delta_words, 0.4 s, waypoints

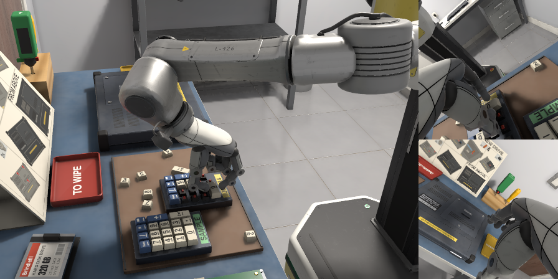R -6 312 1165, 0 100 0, -97 0 -23, 104, tips 9 -10 133, 25 112 135, 7 113 135, -11 113 131. L 18 532 670, 0 100 0, -96 0 -27, 7, tips 17 -35 122, 18 -68 124, 7 -48 68, -11 -46 60. Camera 569, 1 54 84, 100 -2 0

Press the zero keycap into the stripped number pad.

R right 0 tipaway 0 L left 12 up 12 away 4 tipnear 2 tipleft 7 open 1t500501500i500499500m500501508r500503509
